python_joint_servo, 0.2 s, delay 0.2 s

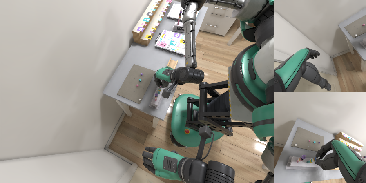R joints 106 9 -102 110 69 -103 134, 402 33 965, 0 1 -100, 82 -57 0, 3, tips 15 37 124, 24 53 125, 6 56 125, -10 43 56, -22 42 50. L joints -4 41 35 143 54 -102 16, 356 347 1017, 0 0 -100, -100 0 0, 96, tips 15 12 123, 21 -106 124, 4 -106 125, -13 -107 122, -28 -104 102. Torso joints 269. Base. Camera 405 320 1537, 17 -36 -92, -97 -22 -10
right.servo_j([1.845, 0.165, -1.787, 1.923, 1.211, -1.789, 2.344])
right.gripper.move(0.003)
right.move_thumb(0.015, 0.037, 0.124)
right.move_index(0.024, 0.053, 0.125)
right.move_middle(0.006, 0.056, 0.125)
right.move_ring(-0.010, 0.043, 0.056)
right.move_little(-0.022, 0.042, 0.050)
left.servo_j([-0.074, 0.724, 0.615, 2.492, 0.941, -1.777, 0.276])
left.gripper.move(0.096)
left.move_thumb(0.015, 0.012, 0.123)
left.move_index(0.021, -0.106, 0.124)
left.move_middle(0.004, -0.106, 0.125)
left.move_ring(-0.013, -0.107, 0.122)
left.move_little(-0.028, -0.104, 0.102)
torso.move(0.269)
base.move(0.000, 0.000, 0.000)

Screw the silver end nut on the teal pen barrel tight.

right.servo_j([1.856, 0.208, -1.800, 1.979, 1.155, -1.723, 2.243])
right.gripper.move(0.005)
right.move_thumb(0.015, 0.035, 0.125)
right.move_index(0.024, 0.055, 0.125)
right.move_middle(0.006, 0.057, 0.125)
right.move_ring(-0.011, 0.042, 0.056)
right.move_little(-0.021, 0.041, 0.051)
left.servo_j([-0.072, 0.726, 0.613, 2.493, 0.941, -1.778, 0.278])
